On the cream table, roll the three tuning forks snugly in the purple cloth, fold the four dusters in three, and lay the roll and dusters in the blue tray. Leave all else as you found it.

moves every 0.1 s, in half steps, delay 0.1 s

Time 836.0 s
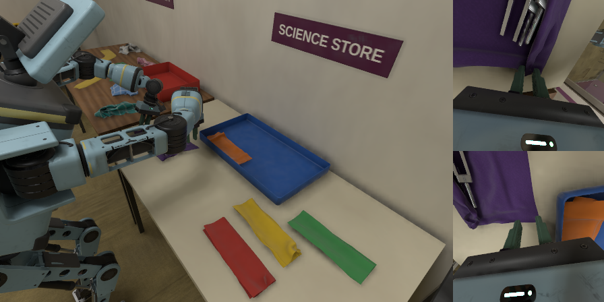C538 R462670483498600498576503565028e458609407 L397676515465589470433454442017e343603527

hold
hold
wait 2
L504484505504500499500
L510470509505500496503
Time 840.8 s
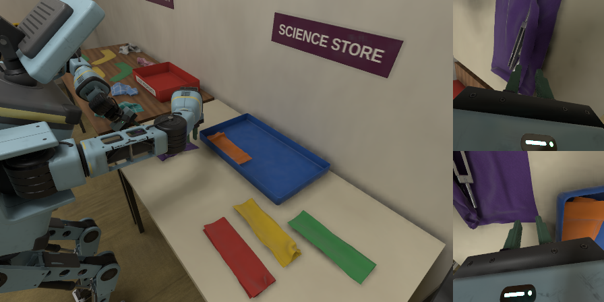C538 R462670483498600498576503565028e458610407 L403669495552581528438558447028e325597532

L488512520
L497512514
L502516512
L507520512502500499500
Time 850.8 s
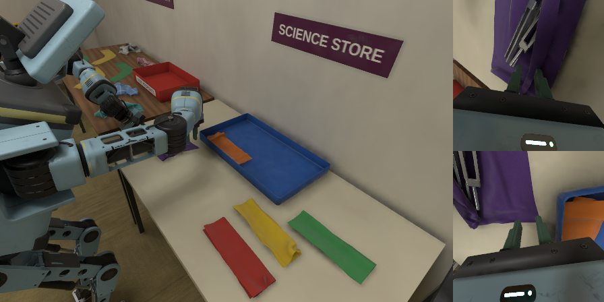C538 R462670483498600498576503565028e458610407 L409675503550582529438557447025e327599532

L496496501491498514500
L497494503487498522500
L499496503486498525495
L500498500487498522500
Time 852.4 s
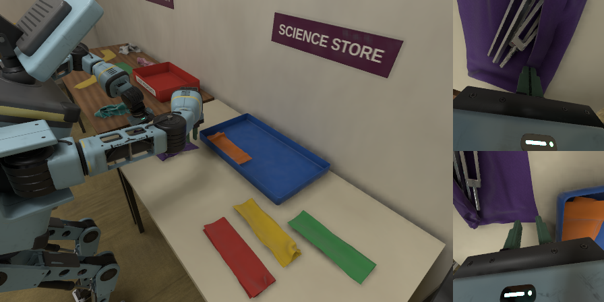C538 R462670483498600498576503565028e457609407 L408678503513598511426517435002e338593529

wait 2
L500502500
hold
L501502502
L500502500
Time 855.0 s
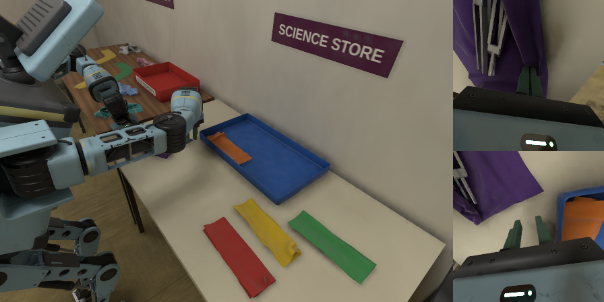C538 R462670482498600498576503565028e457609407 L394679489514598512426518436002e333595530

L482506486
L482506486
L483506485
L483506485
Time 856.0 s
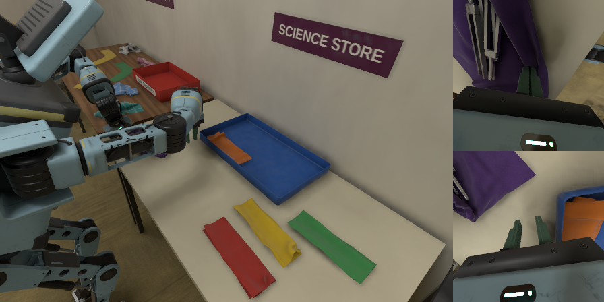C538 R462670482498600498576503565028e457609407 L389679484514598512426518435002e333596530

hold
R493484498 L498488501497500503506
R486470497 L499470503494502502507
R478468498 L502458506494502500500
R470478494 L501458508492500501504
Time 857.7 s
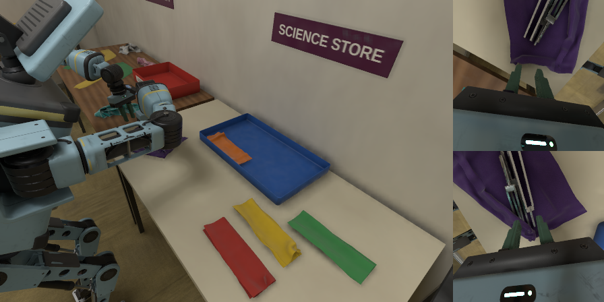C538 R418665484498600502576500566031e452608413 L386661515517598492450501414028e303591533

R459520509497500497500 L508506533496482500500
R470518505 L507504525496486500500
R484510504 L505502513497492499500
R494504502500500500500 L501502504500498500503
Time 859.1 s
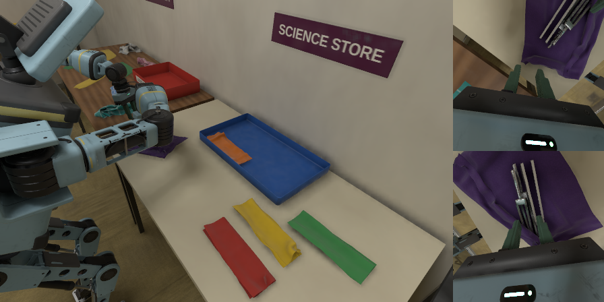C538 R415670487488599489574516566031e444612420 L388662521518598491458499409031e303592533

R517506511483496517497
R516506509485498517500
R513506506488498513500
R510504505491498510500
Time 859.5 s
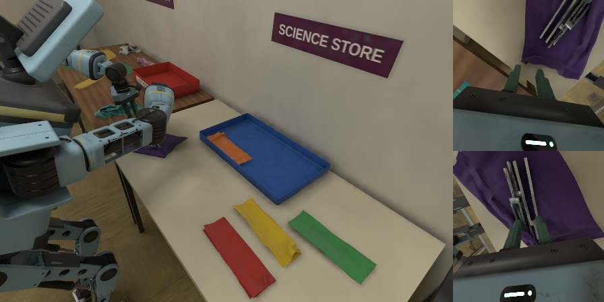C538 R418671489476594477569533565028e436613425 L388662521518598491458499409031e303592533

hold
R503500501498500501500
hold
hold
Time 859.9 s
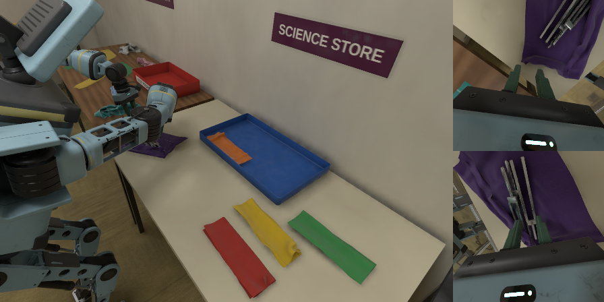C538 R419671489473593474567538564028e433613427 L388662520518598491458499409031e303592533

hold
R497504499
R497510497
R497512497
R497512497
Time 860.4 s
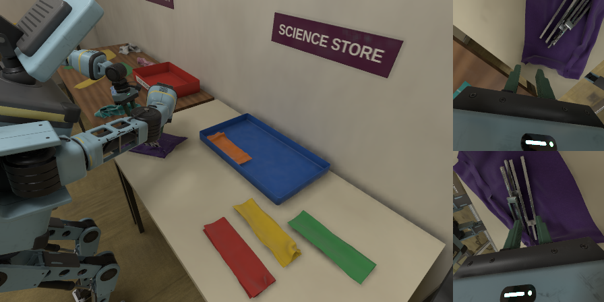C538 R419673489473593474567537564028e434614426 L388662521518598491458499409031e303592533

R495510498
R497510497
R497510497
R497512499
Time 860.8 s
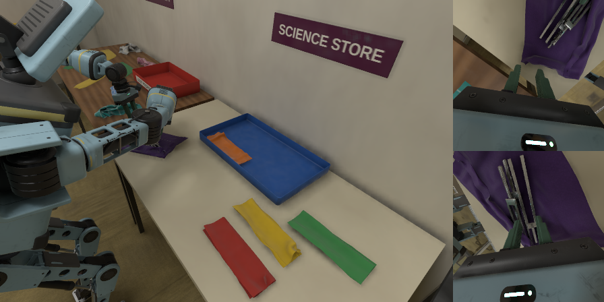C538 R418675488473593474567537564028e434616426 L388662521518598491458499409031e303592533

R497510499
R497508499
hold
R500500500
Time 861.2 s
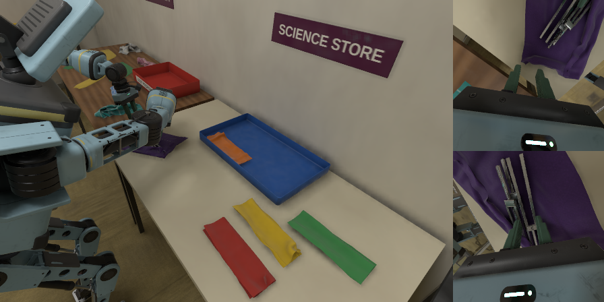C538 R418677488473593474567537564028e434617426 L388662520518598491458499409031e303592533

hold
hold
hold
hold
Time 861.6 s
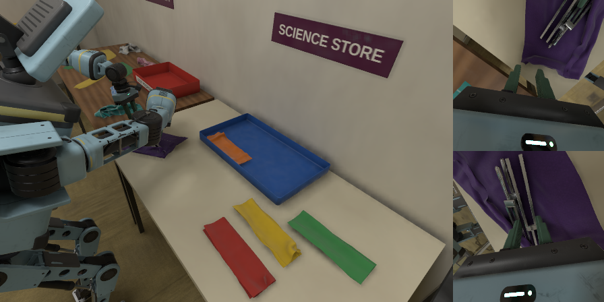C538 R418677488473593474567537564028e434617426 L388662520518598491458499409031e303592533

hold
R500500500500498500495
hold
R500500500500500500495
R500500500500500500495
hold
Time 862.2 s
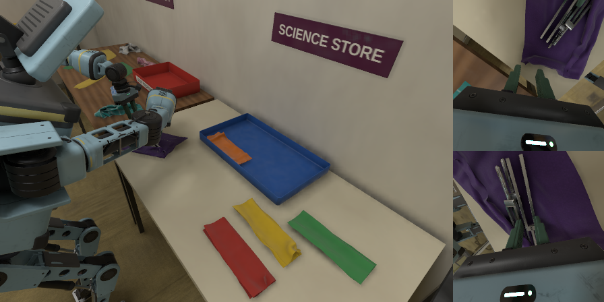C538 R418677488473593474567537564018e434617426 L388662521518598491458499409031e303592533

R500500500500500500495
hold
R500500500500500500496
hold
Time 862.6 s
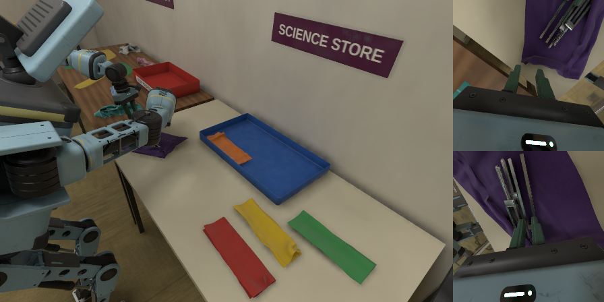C538 R417676488473593474567537564009e434616426 L388662520518598491458499409031e303592533

R500502500500500500497
hold
R500500500500500500497
hold
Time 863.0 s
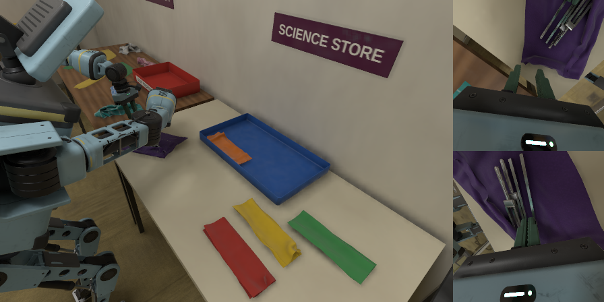C538 R418677488473593474567537564000e434617426 L388662520518598491458499409031e303592533

hold
R499490503507502495509
R497482503511506489515
R493480503512506487500
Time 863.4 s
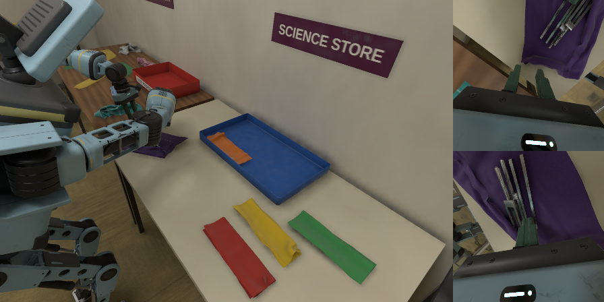C538 R417675488476594477568534565009e437616424 L388662521518598491458499409031e303592533

R489484504514506486505
R484490504516506485500
R480496503517506483505
R472498500516504481500
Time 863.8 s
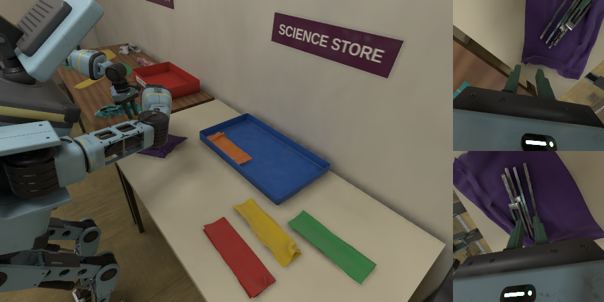C538 R415672489486598488574519564025e442614421 L388662521518598491458499409031e303592533

R467498498515504483505
R471498498513504484500
R478498498510504488500
R487500499
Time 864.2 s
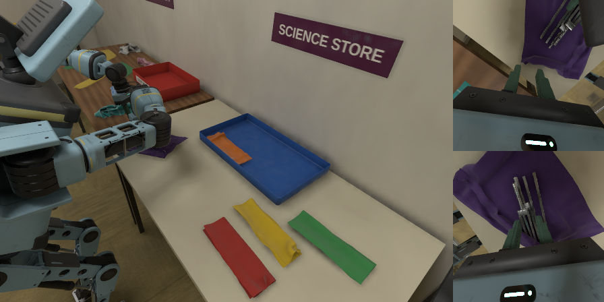C538 R409672489499600499578502563030e443613420 L388662520518598491458499409031e303592533

hold
hold
hold
hold
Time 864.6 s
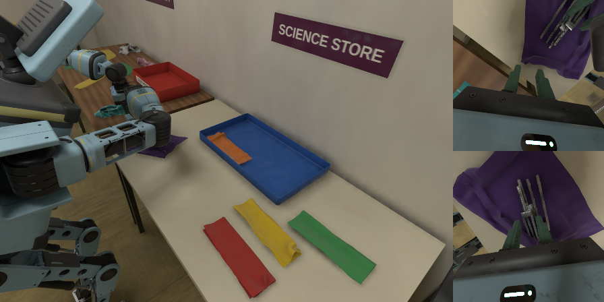C538 R408672489500600500578500562030e443613421 L388662521518598491458499409031e303592533

R498504501
R498508501
R500510500500498500500
R500510500e500498500
R500512500500498500500
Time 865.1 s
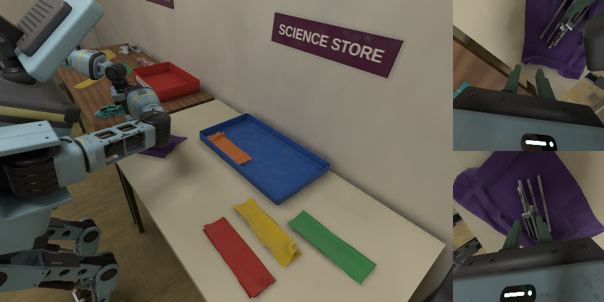C538 R407674489500600500578500563030e443614421 L388662521518598491458499409031e303592533

R498512501
R499512498
R500508500
R500506500500498500500
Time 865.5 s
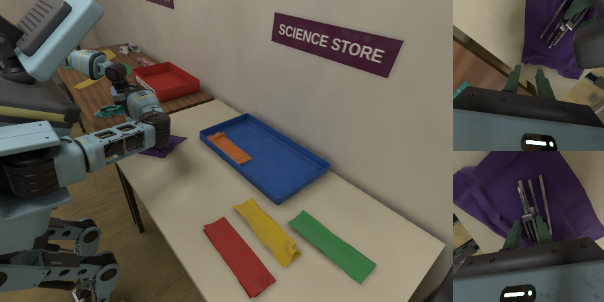C538 R407676489500600500577500564030e442615421 L388662521518598491458499409031e303592533

R500504500
hold
hold
R500500500500500500495
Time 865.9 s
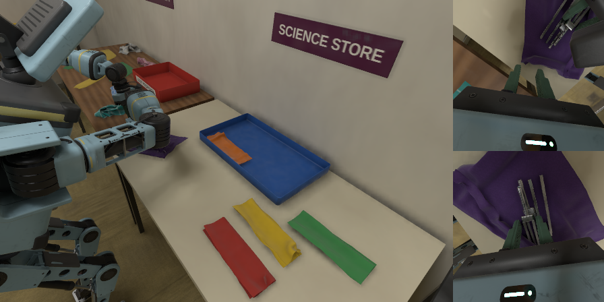C538 R407677489500600500577500564030e442615421 L388662521518598491458499409031e303592533

hold
R500500500500500500495
hold
R500500500500500500495
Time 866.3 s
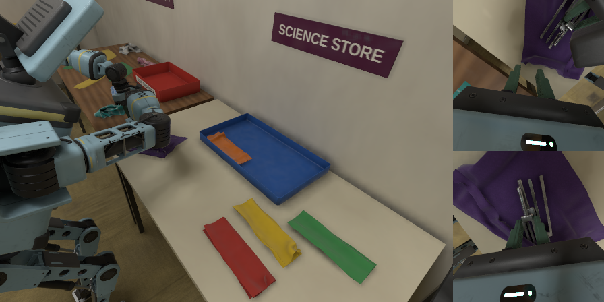C538 R407677489500600500577500564022e442615421 L388662521518598491458499409031e303592533

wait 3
R498492505
R493484509
R492478512
R492476514
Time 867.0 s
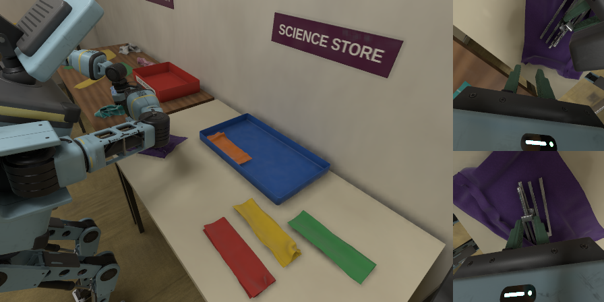C538 R406675490500600500577500564022e441614422 L388662521518598491458499409031e303592533

R496476512
R499476509
R501474508
R504474509
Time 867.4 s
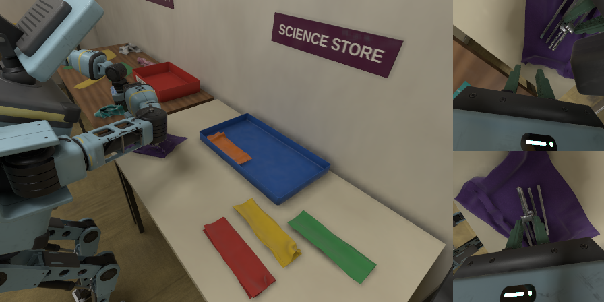C538 R406670492499600500577500564022e440611423 L388662521518598491458499409031e303592533

R505476509
R505482507
R501490504
hold
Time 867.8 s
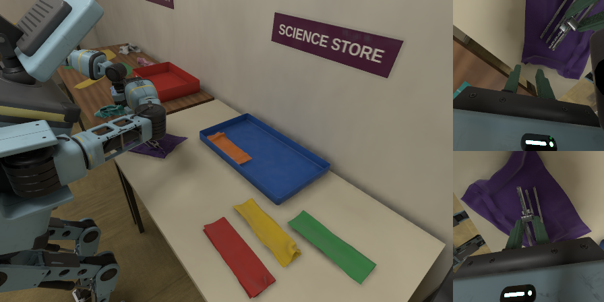C538 R407665494499600500576500564022e439609424 L388662521518598491458499409031e303592533

hold
hold
R511494485
R523488470
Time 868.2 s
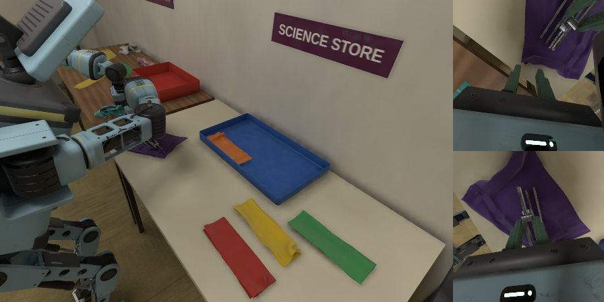C538 R407665493500600500577500564022e440609423 L387662521518598491458499409031e303592533

R531484458e545486468
R533484451
R533488447
R535494446
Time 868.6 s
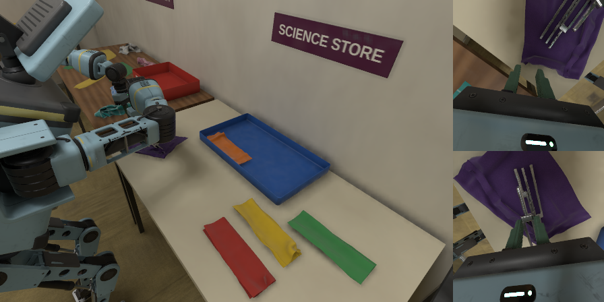C538 R414662483500600501577500564022e451607415 L388662521518598491458499409031e303591533

R536498443
R535500441
R537500439500500500500
R538500436e545498438
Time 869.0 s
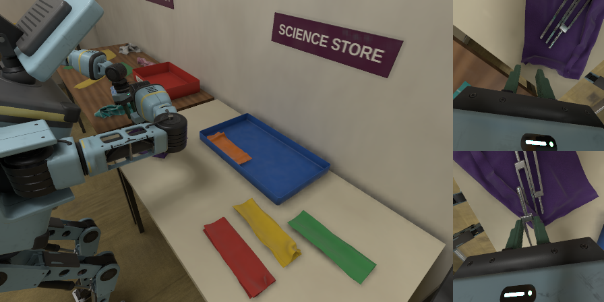C538 R423661468500600501577499564022e460608404 L388662521518598491458499409031e303591533

R539502434e543496434
R541502433501500502500e539500429
R539502434e536502426
R539502434501498502500e531502426
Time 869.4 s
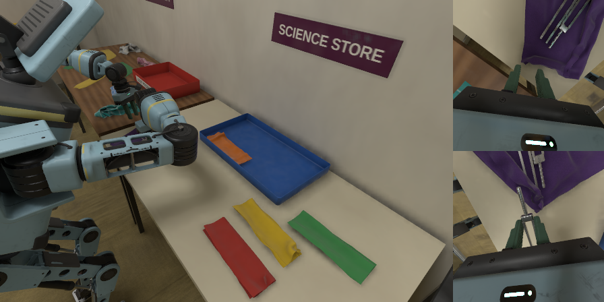C538 R430662456499600502577499564022e469608388 L388662521518598491458499409031e303591533

R539504434e527504425
R540504437e524500424
R541510435e519500426
R543518432497500499500e516502423
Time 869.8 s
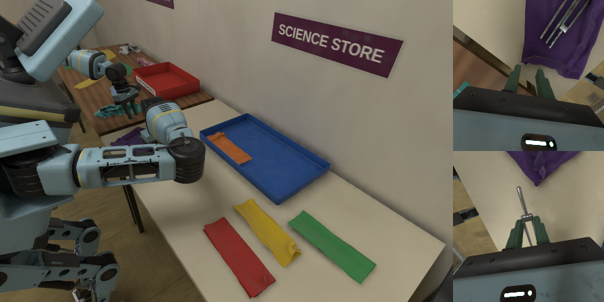C538 R439663442499600502576500565022e474608372 L388662521518598491458499409031e303592533

R543524434497500497500
R540530442497500497500
R528534457
R518534474497500499500
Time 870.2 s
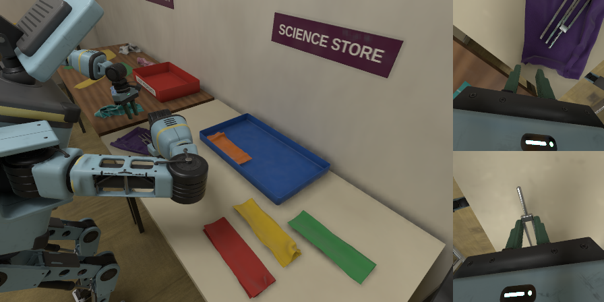C538 R447670429500600500576500565022e476610358 L388662520518598491458499409031e303592533

R510534488
R506530493
R503518497
hold
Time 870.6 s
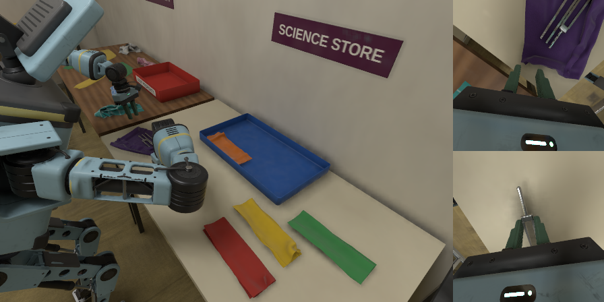C538 R448676427500600500576500565022e475613356 L388662521518598491458499409031e303592533

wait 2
R498502501
R498506501
R500508500
R500510500
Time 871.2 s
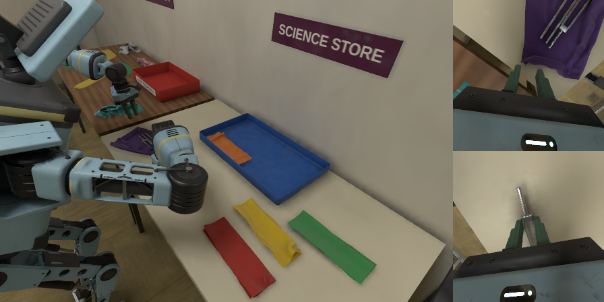C538 R448677427500600500576500565022e475614356 L388662521518598491458499409031e303592533

R498510501
R500498500
hold
hold
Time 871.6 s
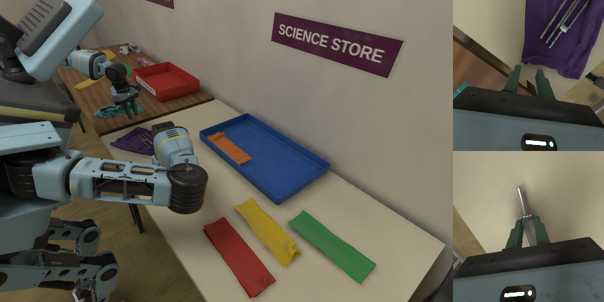C538 R448677427501600500576500565022e475614356 L388662521518598491458499409031e303592533

hold
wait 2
R500500500500500500510
R500500500500500500507
hold
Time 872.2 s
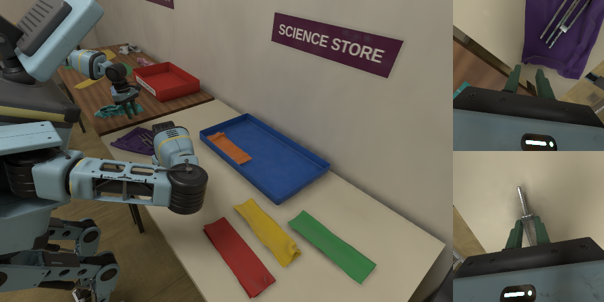C538 R448677427500600500576500565029e475614356 L388662520518598491458499409031e303592533

hold
hold
hold
R497478503
R495456508
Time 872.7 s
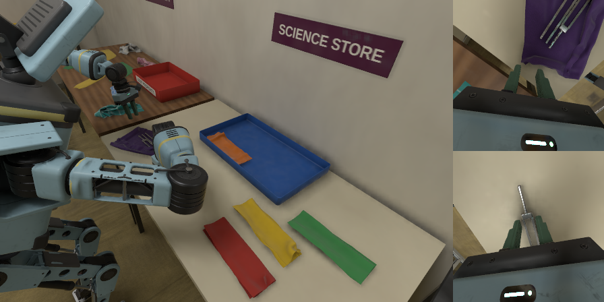C538 R448676428500600500576500565029e475613357 L388662520518598491458499409031e303592533

R492452514
R489462517
R486472525
R480480538
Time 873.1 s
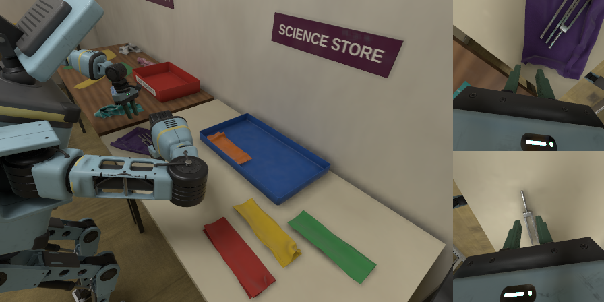C538 R445666432500600500576500565029e476610361 L388662520518598491458499409031e303592533

R472488549503498501500
R465490560
R462490568503498501500e486494574
R458490576503498503500e480494581
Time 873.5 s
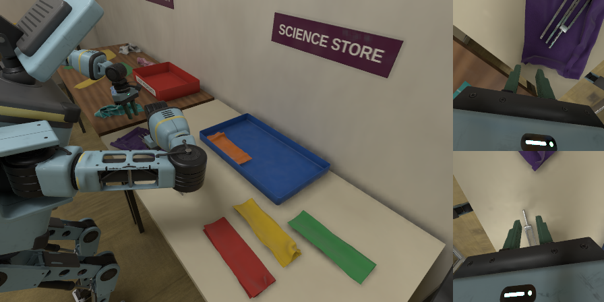C538 R439664444500600501575500566029e474610375 L388662520518598491458499409031e303592533

R455492579e474498583
R452494581503498503500e470500582
R452494583
R454496580503496501500
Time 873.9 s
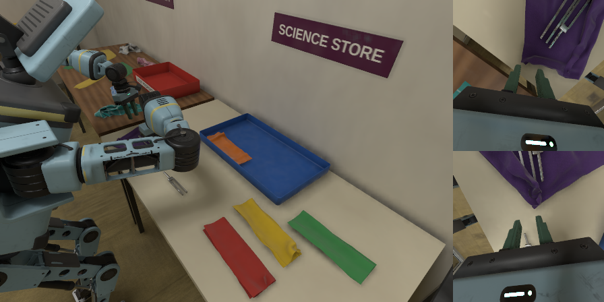C538 R429663461498600503574500567029e467609393 L388662521518598491458499409031e303592533

R456498575
R457500572
R453504574500498500500
R450506577499498498500
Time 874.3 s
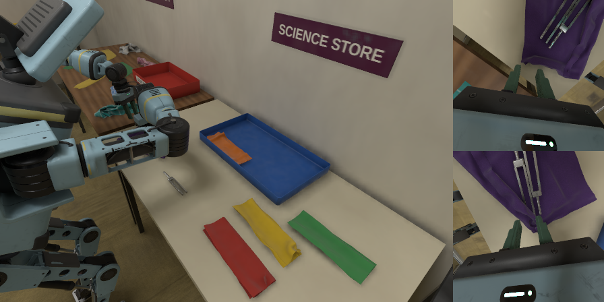C538 R420663478497600503573500568029e457610408 L388662520518598491458499409031e303592533

R450510577499498496500e431490571
R451512574499498496500
R457514568499500496500
R464518557
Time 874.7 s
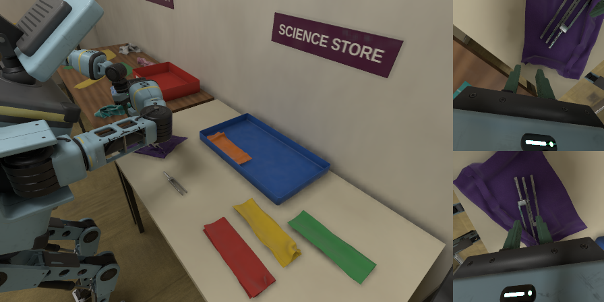C538 R409665493499600500572500569029e441609423 L388662521518598491458499409031e303592533

R475522540499500498500
R486526525
R492530514
R495532508
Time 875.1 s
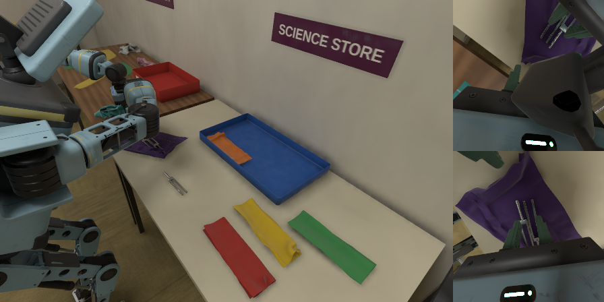C538 R405671500500600500572500569029e432612428 L388662521518598491458499409031e303592533

R498522505
hold
hold
hold
R501498497500498500507
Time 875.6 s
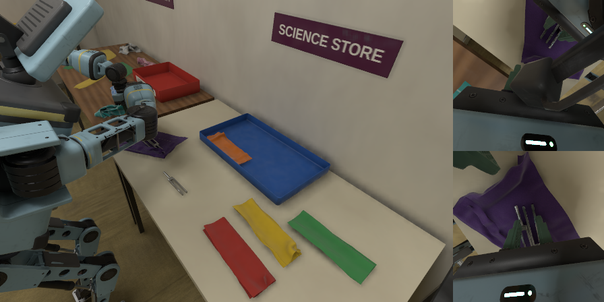C538 R405674500500600500572500569029e431613428 L388662520518598491458499409031e303592533

R504498494
R507500491
R506500489
R506500489500500500506
